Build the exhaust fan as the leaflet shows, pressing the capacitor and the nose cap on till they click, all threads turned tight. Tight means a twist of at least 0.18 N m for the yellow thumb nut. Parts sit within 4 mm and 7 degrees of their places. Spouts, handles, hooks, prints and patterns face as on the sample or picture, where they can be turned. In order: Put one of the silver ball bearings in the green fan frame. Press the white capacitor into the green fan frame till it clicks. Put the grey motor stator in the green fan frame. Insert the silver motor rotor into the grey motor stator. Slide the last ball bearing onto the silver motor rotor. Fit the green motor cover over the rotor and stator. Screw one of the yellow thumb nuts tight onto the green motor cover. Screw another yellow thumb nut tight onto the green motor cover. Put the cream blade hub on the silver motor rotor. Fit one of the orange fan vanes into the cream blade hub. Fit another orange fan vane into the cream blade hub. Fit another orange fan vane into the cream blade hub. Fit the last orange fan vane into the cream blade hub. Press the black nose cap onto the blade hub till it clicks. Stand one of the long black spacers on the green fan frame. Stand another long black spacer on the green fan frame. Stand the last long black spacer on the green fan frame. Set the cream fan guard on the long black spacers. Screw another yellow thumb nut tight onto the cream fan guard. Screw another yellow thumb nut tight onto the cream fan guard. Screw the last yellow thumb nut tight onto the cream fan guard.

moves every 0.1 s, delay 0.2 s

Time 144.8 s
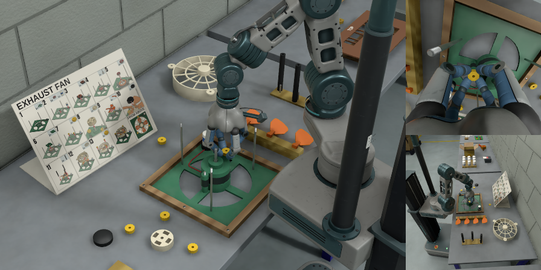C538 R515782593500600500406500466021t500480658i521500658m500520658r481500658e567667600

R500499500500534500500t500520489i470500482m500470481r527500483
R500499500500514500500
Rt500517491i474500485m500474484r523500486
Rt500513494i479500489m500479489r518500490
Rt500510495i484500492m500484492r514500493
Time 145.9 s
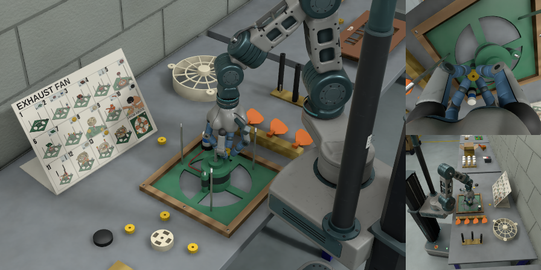C538 R515782593500600500404500529022t500479658i521500658m500520658r480500657e567667600

R500500500500444500500t500499500
R500500500500446500500t500503501i496500501m500496500r503500501
R500500500501465500500i496500501
Rt500504500i496500500m500495500r504500500
R500500500500498500500t500505500i495500500m500495500r505500500
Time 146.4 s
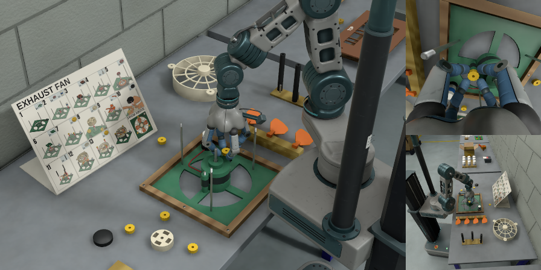C538 R515782593500600499410499456029t500476657i524500657m500524657r476500657e567667600

R500500500500504500500t500505500i494500500m500495500r505500500
R500500500500524500500t500499500i499500500m500499500r505500500e502503501
R500500500500545500500t500507496i489500494m500489494r510500495
R500501500500555500500t500515492i478500487m500478488r520500488
R500501500500554500500t500520489i470500481m500470481r528500481
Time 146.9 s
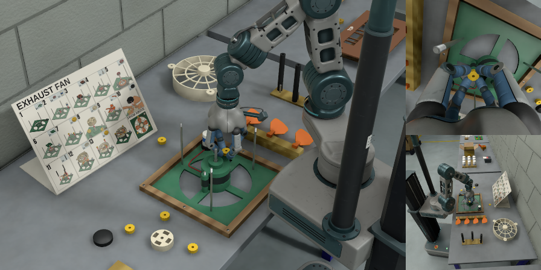C538 R515782593500600500409500458020t500480658i520500659m500519658r481500658e567667600

R500499500500534500500
R500499500499513500500m500472482
Rt500516492i474500485m500475485r524500486
Rt500513494i480500489m500480489r519500490
Rt500510495i484500492m500485492r514500492
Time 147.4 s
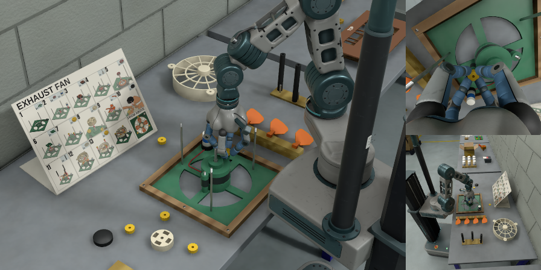C538 R515782593500600500404500527017t500482657i519500657m500518657r483500657e567668600

R500499500500501500500t500503499i494500498m500495498r505500498
R500500500500503500500t500499500i501500500m500501500r499500500
Rt500497500i503500500m500503500r497500500
R500500500500496500500t500495499i505500499m500505499r496500499
R500500500500475500500
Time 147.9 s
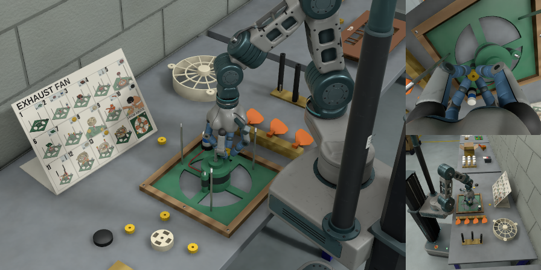C538 R515782593500600500404500529021t500480657i520500658m500519658r481500658e567668600

R500500500500453500500t500498500m500504500r497500500
R500500500500443500500i502500500r497500500
R500500500500446500500t500503501i496500501m500497501r503500501
R500500500500466500500
R500500500500487500500t500504500i495500500m500495500
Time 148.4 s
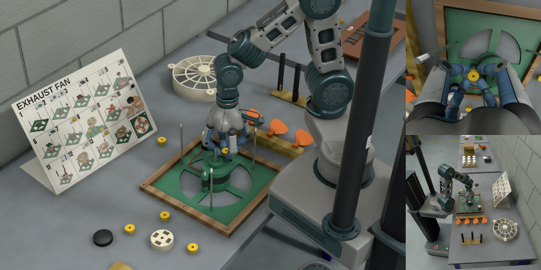C538 R515782593500600500410500456029t500476657i524500657m500524657r476500657e567668600

Rt500505500i494500500m500495500r505500500
R500500500501504500500t500505500i499500500m500495500r505500500
R500500500501524500500t500501500i498500499m500499500r501500500
R500500500500545500500t500507496i487500493m500488494r511500494
R500500500500555500500t500514492i476500487m500478487r522500487
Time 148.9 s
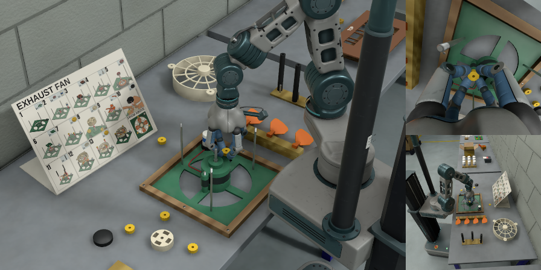C538 R515782593500600500409500458020t500480658i521500658m500520658r481500658e567668600

R500500500500553500500t500519489i469500481m500471481r529500481
R500499500500534500500i470500482
R500499500500513500500i471500482
Rt500515492i474500485m500475485r525500485
Rt500512494i479500489m500480489r520500489
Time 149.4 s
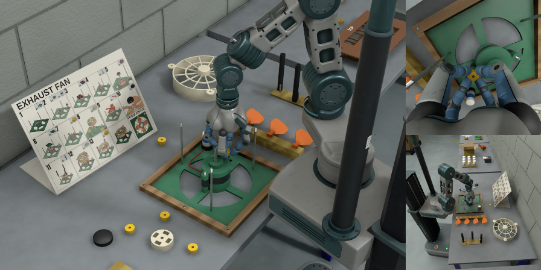C538 R515782593500600500404500526017t500482657i519500657m500518657r483500657e567667599

R500499500500500500500t500509495i484500492m500485492r515500492
R500499500500502500500t500503499i494500498m500495498r505500498
R500499500500503500500t500499500i501500500m500501500r499500500
Rt500497500i503500500m500503500r497500500
R500500500500496500500t500496499i505500499m500505499r496500499
R500500500500475500500
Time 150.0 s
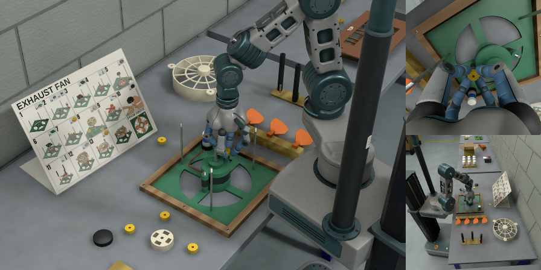C538 R515782593500600500404500529021t500480657i520500658m500520658r481500658e567667600

R500500500500453500500t500498500r496500500
R500500500500444500500t500498501m500502500
R500500500500446500500t500502501i496500501m500497501r504500501
R500500500500465500500t500503501r504500501
Rt500504500i496500500r505500500
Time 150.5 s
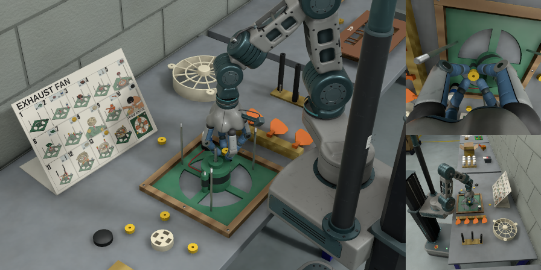C538 R515782593500600500410500456029t500476657i524500657m500524657r476500657e567667600

Rt500505500i494500500m500495500r506500500
R500500500500504500500t500505500i499500500m500495500r506500500
R500500500500524500500t500499500m500495500r501500500
R500500500500545500500t500507496i488500494m500489495r511500494
R500500500500555500500t500514492i476500487m500479488r522500487
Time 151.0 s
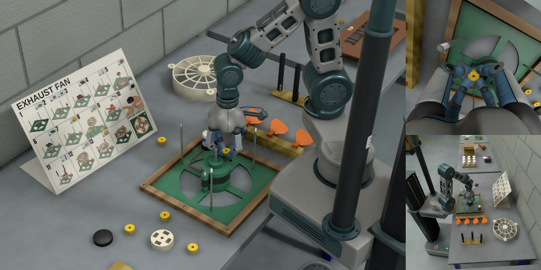C538 R515782593500600500409500458020t500480658i521500659m500519659r481500659e567667600

R500500500500553500500t500521489i469500481m500472481r530500480
R500500500500534500500
R500499500500513500500
Rt500519490
hold
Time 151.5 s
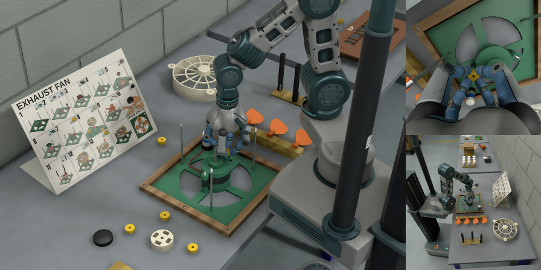C538 R515782593500600500404500527017t500481657i519500657m500517657r483500657e566667599

Rt500514493i477500487m500479488r522500487
R500499500500501500500t500505498i492500497m500493497r508500497
R500499499500499500500t500499500i501500500m500501500r499500500
R500499500500478500500t500497500i503500500m500503500r497500500
R500499500500454500500t500495499i505500499m500505499r495500499
R500499500500442500500t500494500i505500499m500506499r493500499
R500500500500444500500t500498501i495500500m500496500r504500500
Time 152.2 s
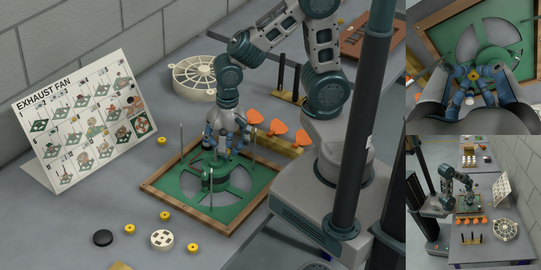C538 R515782593500600500401500515022t500479657i521500658m500520658r480500658e567667599

R500501500500464500500t500504499i493500498m500493498r508500498
R500500500500490500500t500504500i497500500m500497500r504500500
R500500500500522500500t500505500m500501500
R501500500500547500500e502502501
R500500500500558500500t500504500
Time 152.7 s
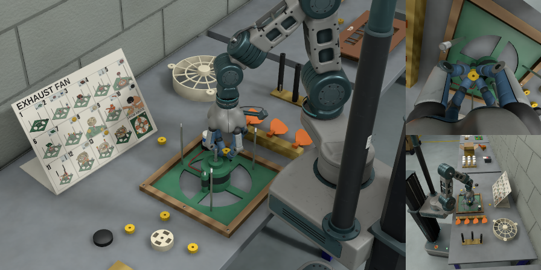C538 R515782593500600500416500446022t500478657i521500657m500519657r481500657e567667599

R500500500500556500500t500500499i498500499m500499499r502500499
R499500500500536500500t500499500i499500500m500499500r501500500
R500500500500510500500t500498500i501500500m500501500r499500500
R500500500499478500500t500497500i504500500m500503500r497500500
R500500500500453500500t500496500i504500500m500504500r496500500
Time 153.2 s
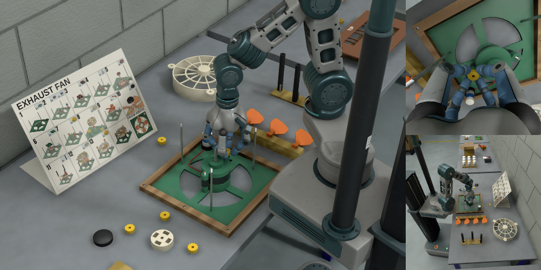C538 R515782593500600500404500527023t500479657i521500657m500521657r480500658e567668600

R500500500500442500500i503500500r495500500
R500500500500444500500t500505500i495500500m500496501r505500500
R500500500500464500500t500505500m500496501r506500500
R500500500500490500500t500506500m500495500
R500500500500522500500t500501499i498500499m500499499r501500499
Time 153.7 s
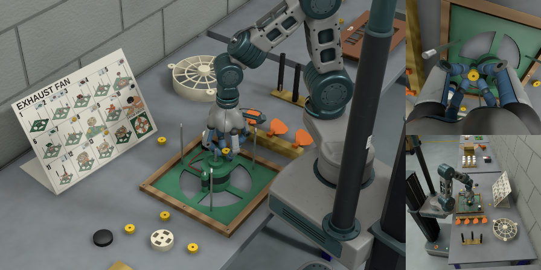C538 R515782593500600500411500455029t500476658i524500658m500524657r476500658e567668600

R500500500500547500500t500504498i493500497m500493497r507500497
R500500500500558500500t500508496i487500494m500488494r512500494
R500500500500556500500t500507497i489500495m500489495r511500495
R500499500500536500500t500502499i497500499m500498499r503500499
R500499500500511500500t500498501i502500501m500503501r498500501
